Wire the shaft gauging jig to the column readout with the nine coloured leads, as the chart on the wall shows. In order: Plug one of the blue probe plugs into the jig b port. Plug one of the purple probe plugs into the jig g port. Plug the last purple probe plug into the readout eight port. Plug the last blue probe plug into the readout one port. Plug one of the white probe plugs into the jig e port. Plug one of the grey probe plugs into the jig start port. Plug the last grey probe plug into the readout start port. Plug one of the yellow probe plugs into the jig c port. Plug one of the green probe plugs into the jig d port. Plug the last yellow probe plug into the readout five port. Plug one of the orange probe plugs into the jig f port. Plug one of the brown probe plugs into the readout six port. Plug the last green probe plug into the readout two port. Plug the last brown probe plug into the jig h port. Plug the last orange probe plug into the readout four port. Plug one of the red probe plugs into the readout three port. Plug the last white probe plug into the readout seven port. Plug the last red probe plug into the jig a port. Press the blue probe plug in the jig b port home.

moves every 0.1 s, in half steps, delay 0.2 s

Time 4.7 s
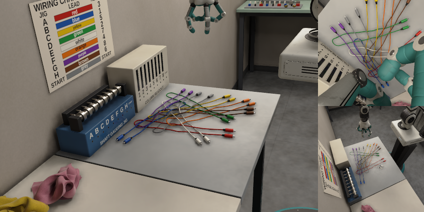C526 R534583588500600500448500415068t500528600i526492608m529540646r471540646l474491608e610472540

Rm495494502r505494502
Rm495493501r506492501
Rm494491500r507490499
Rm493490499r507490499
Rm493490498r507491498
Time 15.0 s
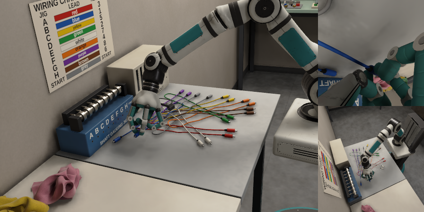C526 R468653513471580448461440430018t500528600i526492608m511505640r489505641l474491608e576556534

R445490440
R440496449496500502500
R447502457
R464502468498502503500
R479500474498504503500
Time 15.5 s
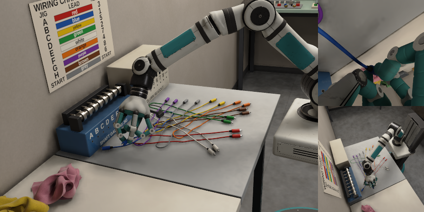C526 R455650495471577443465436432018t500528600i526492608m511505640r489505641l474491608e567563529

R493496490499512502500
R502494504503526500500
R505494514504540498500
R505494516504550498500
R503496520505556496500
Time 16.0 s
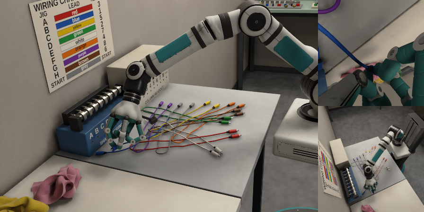C526 R451651492463577448456436437018t500528600i526492608m511505640r489505641l474491608e569561527

R500496520504556495500
R498498519502552497500
R498498519502548497500
R499498517502544497500
R498498516502542497500
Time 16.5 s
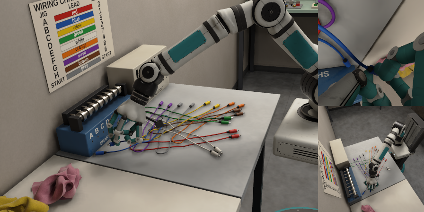C526 R450651498446580473428440465018t500528600i526492608m511505640r489505641l474491608e576556523

R496498515501542496500
R495498516501544496500
R494500518500544497500
R492500517500546497500
R490500520501550496500
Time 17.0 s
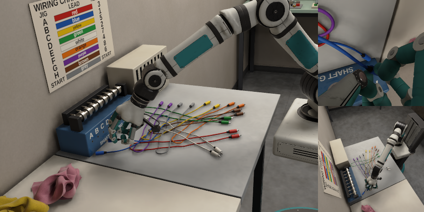C526 R448651502443582494418443492018t500528600i526492608m511505640r489505641l474491608e576556520

R486504522499554494500
R480506523499552494500
R479510521498542496500
R481512518500524497500
R483510515
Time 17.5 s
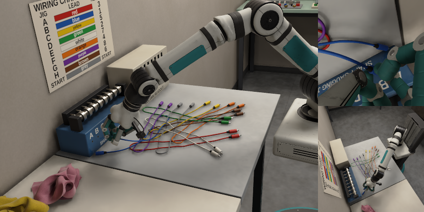C526 R444653509451585520422447533018t500528600i526492608m511505640r489505641l474491608e567564515

R491506508500502500500
hold
hold
hold
hold
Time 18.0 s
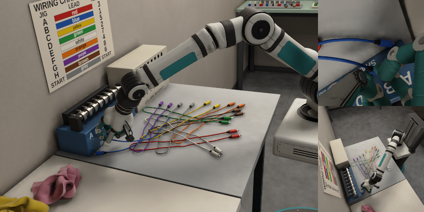C526 R440655512454585524424448539018t500528600i526492608m511505640r489505641l474491608e564567515

hold
hold
R499496502500498503500
R498494503502498504500
R496496505
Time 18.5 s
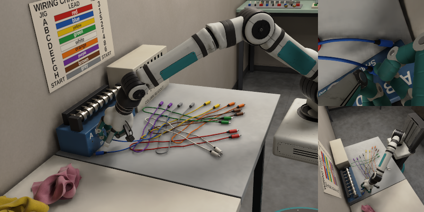C526 R440655512453585524424448539018t500528600i526492608m511505640r489505641l474491608e564567515

R495498504
R495498504
R494496505499500502500
R492494507494500511500
R491494508489500517500
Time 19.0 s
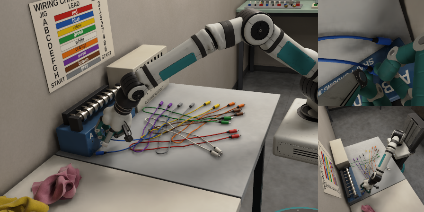C526 R438655513452584524424446538018t500528600i526492608m511505640r489505641l474491608e563568516

R487494510487500523500
R486496512487500523500
R487496507504500511500
R489496504524500498500
R489498501534500491500
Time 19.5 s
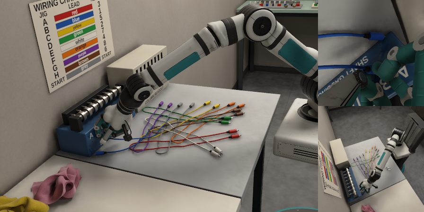C526 R436654514440578517433439542017t500528600i526492608m510499637r489500638l474491608e566565518

R489498501536500490500
R489496504532500491500
R489496504524500495500
R490498507503500502500
R492496507486500509500
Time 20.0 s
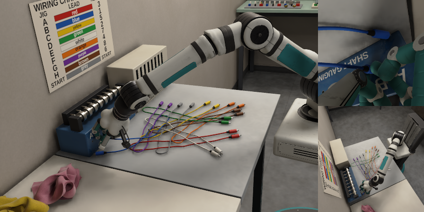C526 R434654514446575539428435524017t500528600i526492608m510497635r488498636l474491608e561572512

R494494511479500511500
R493496510479500511500
R493496510487500507500
R495496506
R507496500
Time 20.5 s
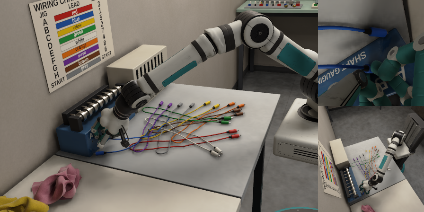C526 R434654515441575530432434533018t500528600i526492608m511497635r489497636l474491608e563568515

R519498495
R516496495m481503494r517504496
R510496497
hold
hold
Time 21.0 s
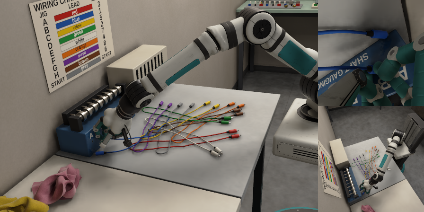C526 R436655514441575529433434533017t500528600i526492608m511502639r490503640l474491608e565566515

Rm498504499r500504499
Rm503507500r497507500
Rm503508500r497508500
Rm503508500r498508500
Rm504510502r496510502
Rm504511505r497509505
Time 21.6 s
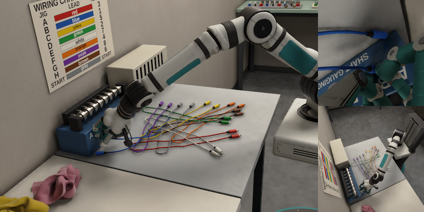C526 R436654514441575529433434533024t500528600i526492608m513509639r487510640l474491608e565566515

Rm500506505r499505504
Rm498502503r501501503
Rm495500502r503500502
Rm494499502r502501503
Rm494499501r500502503
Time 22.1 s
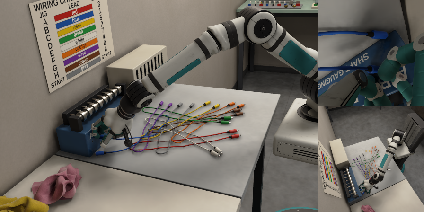C526 R436654514441575529433434533034t500528600i526492608m515518644r485518644l474491608e565566515

Rm497500502r499503503
Rm502502501r498503502
Rm507503501r498504501
R504492501m508503500r497505500
R508484499m505502500r497505499
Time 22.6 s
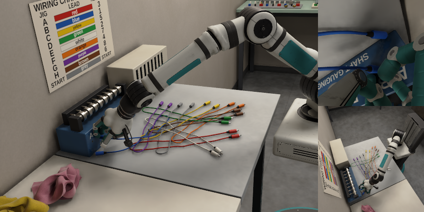C526 R436654514441575529433434533033t500528600i526492608m512519647r486519647l474491608e565566515

R511472496m503502500r497504498
R515460494m499500500r499501499
R515462494m498499500r502498500
R510480497m497499500r503497501
R504494501
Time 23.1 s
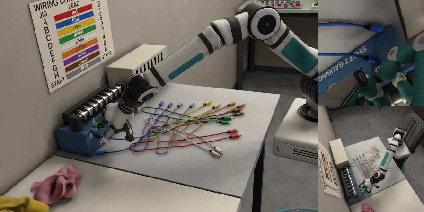C526 R439647512441575529433434533039t500528600i526492608m517521647r483523646l474491608e569563515

R502498501
hold
hold
R523484503498506499500
R548472506497512498500
R572470525498524496500
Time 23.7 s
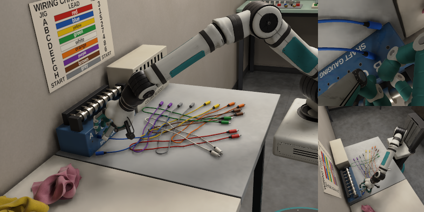C526 R439647512441575529433434533035t500528600i526492608m515520647r486520646l474491608e569562515

R586482543496536495500
R586492558496542495500
R581498572496544495500
R573502579496544495500
R568506585496544495500
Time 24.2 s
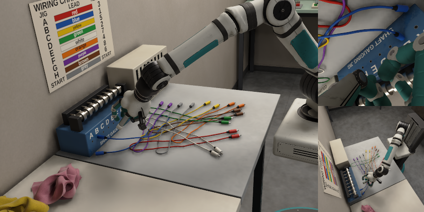C526 R457642521452578540441437551035t500528600i526492608m515520647r486520646l474491608e580554517

R562508590496544495500
R556508595495542496500
R549512598495542496500
R543514601495542496500
R535516602494540498500
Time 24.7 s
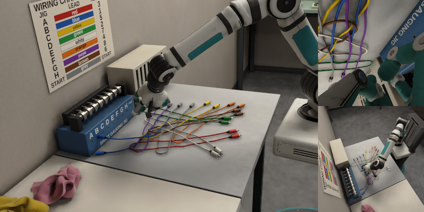C526 R475644544474581552464442573035t500528600i526492608m515520647r486520646l474491608e584550523

R528518605496540499500
R523522605496540499500
R515526605496538499500
R507532596496534499500
R499536580494526501500
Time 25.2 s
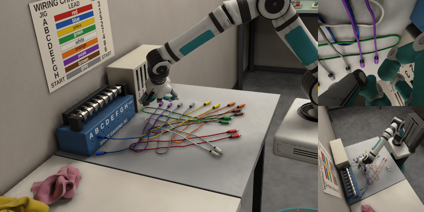C526 R485650572495584553493446584035t500528600i526492608m515520647r486520646l474491608e580553532

R498536552496516502500
R498530526
R500518510500500500500
hold
hold
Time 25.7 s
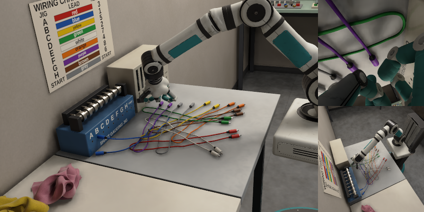C526 R485660590506587550511450586035t500528600i526492608m515520647r486520646l474491608e571561540

hold
R503510500500498500500
R501522498
R500524500
R502516501
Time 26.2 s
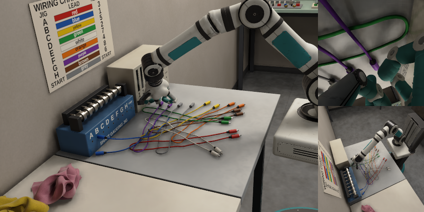C526 R485663590506587550510450586035t500528600i526492608m515520647r486520646l474491608e570562540

R504506501
hold
R503498500
hold
Rm495494500r505493500
Rm492490496r507490497
Rm490486491r510486491
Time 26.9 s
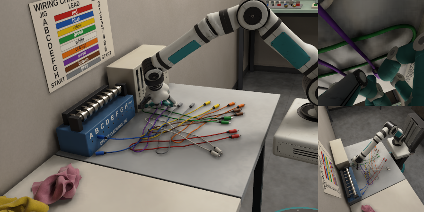C526 R485665590506587550510450586035t500528600i526492608m515520647r486520646l474491608e569562541

Rm490487491r510487491
Rm488489490r512489490
Rm485492490r515492490
Rm482495489r518494490
Rm482497491r518496491
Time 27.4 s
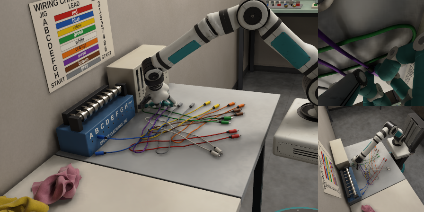C526 R485665590506587550510450586020t500528600i526492608m511506641r489507642l474491608e569562540

hold
hold
hold
R501474498
R499446494500496500500
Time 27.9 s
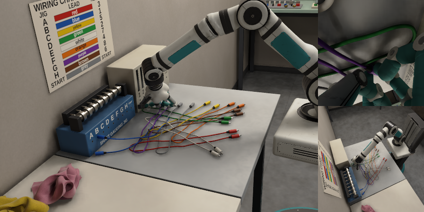C526 R485665590506587550510450586019t500528600i526492608m510504640r489507641l474491608e569562540

R498420483499484502500
R495410471500472500500
R489412459500464500500
R483424449500458500500
R479440441500452500500
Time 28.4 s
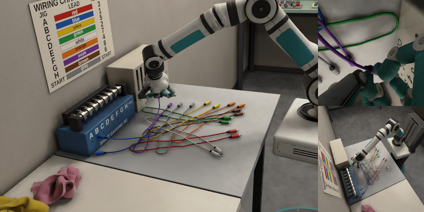C526 R483648585498587550497450586019t500528600i526492608m510504640r489507642l474491608e579554537

R477454437500450500500
R473470434500450500500
R471486433500450500500
R471504433499448502500
R470518434499448502500
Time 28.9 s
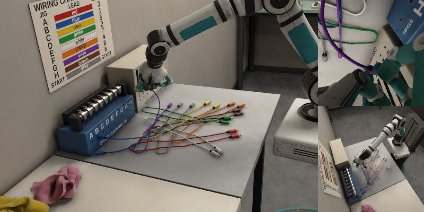C526 R475636568477586545459450576019t500528600i526492608m510504640r489507642l474491608e587549531

R467536442499450502500
R466552449499454502500
R465558460499462502500
R467560474499472502500
R472548491499484502500
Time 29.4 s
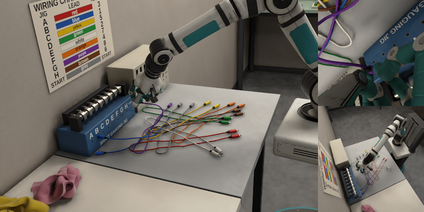C526 R465645552459586529430450550018t500528600i526492608m510503640r489507642l474491608e583551530

R479532501
R490514503
hold
hold
R502496501
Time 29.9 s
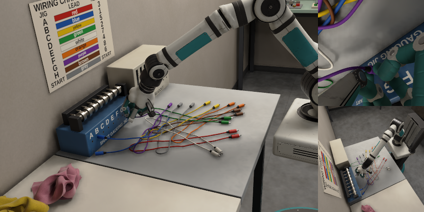C526 R459655550456586525425449543018t500528600i526492608m511503640r489507642l474491608e578555530

hold
R500498500503508502500
R500498500508522509500
R497498500509524512500
R496498502
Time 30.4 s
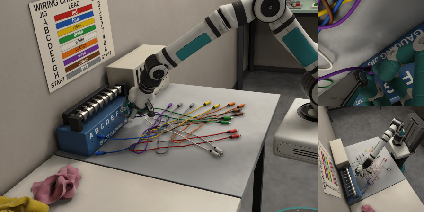C526 R458655550456585528428448546018t500528600i526492608m511503640r489508642l474491608e577555529

R496498505
R496498505
R496498502
R495498504
R496496505502494501500
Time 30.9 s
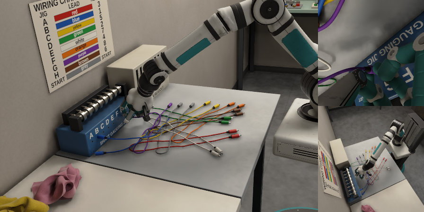C526 R457655550455582534434443550018t500528600i526492608m511503640r490508642l474491608e575556528

R498496506502484504500
R496496505502476504500
R496496505502474504500
R495496504501478506500
R495496504501488506500
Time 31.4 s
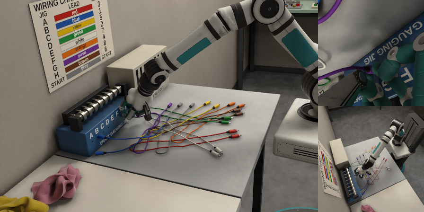C526 R456655551450581530430442540018t500528600i526492608m509501639r488505641l474491608e577555530

R494496501502496504500
hold
hold
hold
R494494501491500508500
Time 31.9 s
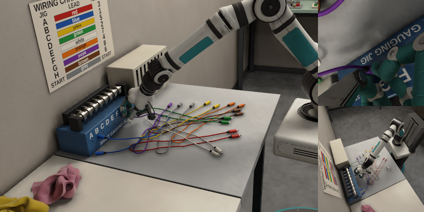C526 R455655552446580527428440535017t500528600i526492608m509500638r488503640l474491608e577555530

R490494503485500516500
R491496506483500519500
R488496506485498516500
R488496503501498508500
R489496501518500499500
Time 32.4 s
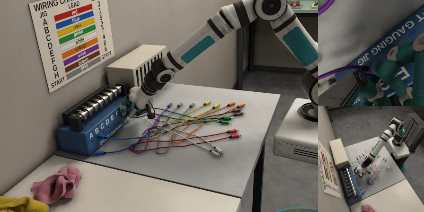C526 R454655552439576520435437541017t500528600i526492608m509498637r487501639l474491608e579554532

R487498500530500493500
R487498500534500491500
R489496501532498491500
R488494503528498493500
R489496504511500499500
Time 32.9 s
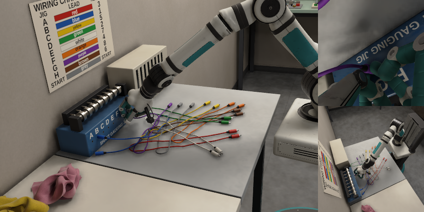C526 R453655552441574533432433530017t500528600i526492608m509497635r488498637l474491608e576555529

R491496506492500507500
R491496508481500511500
R491496508479500511500
R490496507483498509500
Rm483507497
